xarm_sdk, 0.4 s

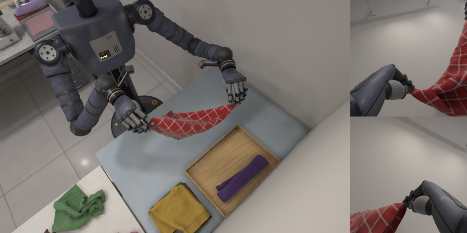R 609 -37 1229, 75 32 -58, 65 -19 73, 0, tips 13 50 123, 23 53 126, 1 51 127, -13 47 122, -27 49 109. L 672 277 1153, 74 -36 -57, -51 25 -82, 0, tips 14 -54 120, 22 -48 125, 2 -47 125, -13 -47 122, -28 -49 110. Base. Camera 936 -92 1835, -44 20 -88, 54 84 -8
right.set_servo_cartesian([608.9, -36.6, 1228.7, 128.2, -20.6, 97.8])
right.set_gripper_position(0)
right.move_thumb(13.2, 50.3, 123.3)
right.move_index(22.7, 52.9, 126.5)
right.move_middle(1.0, 51.2, 126.9)
right.move_ring(-12.8, 47.4, 121.6)
right.move_little(-27.2, 48.9, 108.7)
left.set_servo_cartesian([671.6, 277.3, 1152.7, -124.7, 0.1, -116.2])
left.set_gripper_position(0)
left.move_thumb(13.6, -53.9, 120.3)
left.move_index(21.5, -48.3, 124.9)
left.move_middle(2.3, -47.0, 125.1)
left.move_ring(-12.9, -47.0, 121.8)
left.move_little(-27.9, -48.8, 109.6)
base.move(0.0, 0.0, 0.0)

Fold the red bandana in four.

right.set_servo_cartesian([601.3, -24.6, 1264.8, 128.4, -6.6, 93.9])
right.move_thumb(19.7, 83.2, 103.7)
right.move_index(18.2, 27.7, 114.2)
right.move_middle(5.3, 37.7, 119.5)
right.move_little(-27.1, 48.9, 108.7)
left.set_servo_cartesian([669.9, 254.4, 1079.4, -125.3, 0.0, -115.3])
left.move_thumb(19.4, -77.3, 105.0)
left.move_index(19.0, -29.7, 115.7)
left.move_middle(5.3, -36.6, 119.1)
left.move_ring(-12.8, -47.3, 121.8)
left.move_little(-27.8, -48.7, 109.6)
base.move(0.2, 0.0, 0.0)
